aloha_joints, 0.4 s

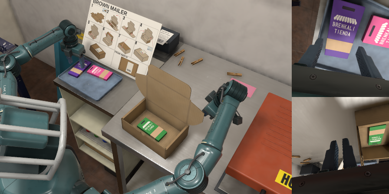R joints 116 35 -100 47 -55 96 -72, 594 -265 165, 11 41 -91, -99 4 -10, 10. L joints 115 54 -109 67 103 -97 23, 526 431 57, 1 -1 -100, 20 -98 1, 65. Torso joints 267. Base. Camera -92 -545 1041, 51 43 -75, 64 -77 0
[2.016, 0.948, -1.901, 1.167, 1.796, -1.696, 0.393, 0.59, 2.029, 0.607, -1.754, 0.815, -0.961, 1.673, -1.261, 0.09, 0.267, 0.000, 0.000, 0.000]

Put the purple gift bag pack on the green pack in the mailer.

[1.944, 0.974, -1.900, 1.212, 1.776, -1.620, 0.412, 0.59, 2.029, 0.606, -1.754, 0.815, -0.961, 1.673, -1.261, 0.09, 0.266, 0.000, 0.000, 0.000]
